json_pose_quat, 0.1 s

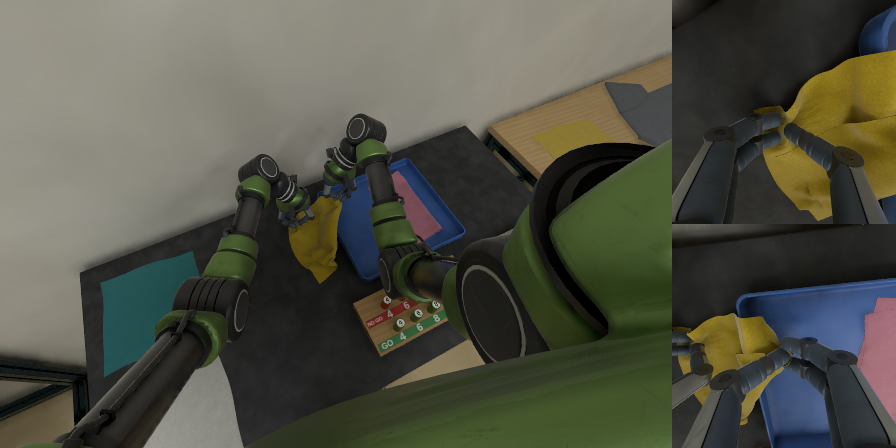R 575 -272 61, 0 0 -100, 0 -100 0, 0, tips 0 -2 140, 12 6 144, -12 5 143. L 573 -132 15, 0 1 -100, -46 -89 -1, 2, tips 0 9 142, 12 -11 144, -12 -10 144. Base. Camera 95 -31 821, 45 -22 -86, -43 -90 0
{"right": {"position": [0.575, -0.272, 0.061], "rotation": [0.001, 1.000, 0.000, 0.002], "gripper": 0.000, "thumb": [0.000, -0.002, 0.140], "index": [0.012, 0.006, 0.144], "middle": [-0.012, 0.005, 0.143]}, "left": {"position": [0.573, -0.132, 0.015], "rotation": [0.005, -0.971, 0.239, -0.001], "gripper": 0.002, "thumb": [0.000, 0.009, 0.142], "index": [0.012, -0.011, 0.144], "middle": [-0.012, -0.010, 0.144]}, "base": [0.000, 0.000, 0.000]}

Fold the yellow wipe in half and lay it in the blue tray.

{"right": {"thumb": [0.000, 0.015, 0.130], "index": [0.012, -0.010, 0.136], "middle": [-0.012, -0.009, 0.136]}, "left": {"position": [0.574, -0.132, 0.014], "gripper": 0.015, "thumb": [0.000, 0.017, 0.145], "index": [0.012, -0.016, 0.147], "middle": [-0.012, -0.016, 0.147]}}
